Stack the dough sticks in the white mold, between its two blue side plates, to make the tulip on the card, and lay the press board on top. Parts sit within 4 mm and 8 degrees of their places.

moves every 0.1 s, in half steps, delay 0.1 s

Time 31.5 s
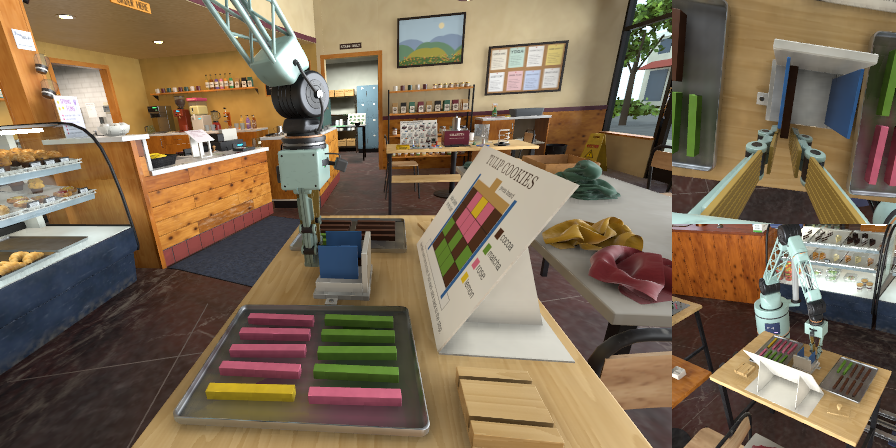C520 R482581422500600500485500401021e427411361

R465494512502500499504
R475490540
R500492570500502500500
R520494593
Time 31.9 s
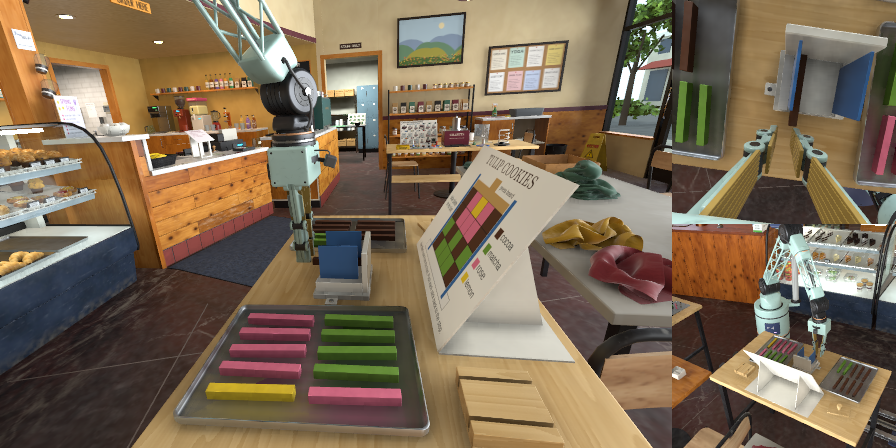C520 R477579427501600501484501401025e424410362

R533492599
R550494596500502500500
R567498588
R580500580504502500500
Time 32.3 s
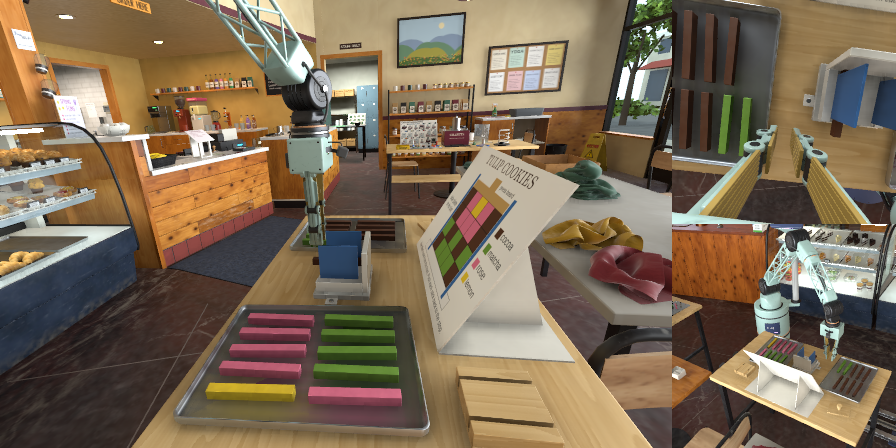C520 R484577446500600499483499401025e427420373

R586502574504502500500
R579506570
R566514568
R550516556
